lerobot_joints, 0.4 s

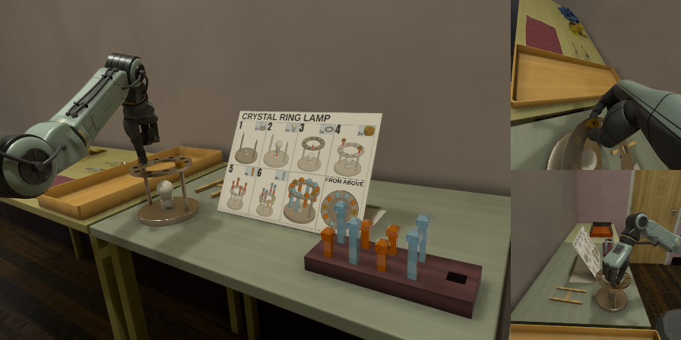R joints -33 41 77 16 -85 -23, 637 453 161, 0 0 -100, 50 87 0, 7, tips 14 37 149, 27 73 150, 8 54 84, -14 51 74. Torso joints 630. Base. Camera 297 -530 397, 56 77 -29, 79 -61 -9
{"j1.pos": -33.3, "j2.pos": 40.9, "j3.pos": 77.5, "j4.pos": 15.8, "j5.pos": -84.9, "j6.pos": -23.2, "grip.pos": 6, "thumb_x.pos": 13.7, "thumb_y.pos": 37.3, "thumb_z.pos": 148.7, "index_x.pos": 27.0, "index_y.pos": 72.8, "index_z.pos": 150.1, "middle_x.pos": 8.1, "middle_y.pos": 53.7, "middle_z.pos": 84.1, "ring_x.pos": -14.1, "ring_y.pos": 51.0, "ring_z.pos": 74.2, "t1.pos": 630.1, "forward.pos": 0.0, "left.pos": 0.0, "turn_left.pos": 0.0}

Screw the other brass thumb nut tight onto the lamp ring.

{"j1.pos": -33.3, "j2.pos": 40.9, "j3.pos": 77.6, "j4.pos": 15.7, "j5.pos": -85.0, "j6.pos": -23.1, "grip.pos": 9, "thumb_x.pos": 20.0, "thumb_y.pos": 34.0, "thumb_z.pos": 148.4, "index_x.pos": 20.7, "index_y.pos": 75.8, "index_z.pos": 149.9, "middle_x.pos": 8.1, "middle_y.pos": 53.7, "middle_z.pos": 83.5, "ring_x.pos": -14.1, "ring_y.pos": 51.0, "ring_z.pos": 73.5, "t1.pos": 630.2, "forward.pos": 0.0, "left.pos": 0.0, "turn_left.pos": 0.0}
